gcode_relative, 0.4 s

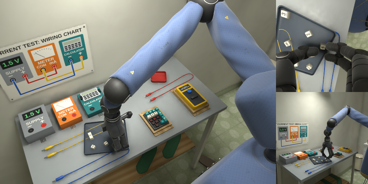R 465 289 46, 0 0 -100, -99 -11 0, 14, tips 0 -19 159, 15 18 160, -15 17 160. Camera -62 420 954, 62 -28 -74, -40 -92 1

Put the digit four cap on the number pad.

G91 G1 X-3.1 Y10.2 Z-14.0 A0.0 B0.0 C-4.1 S14.0
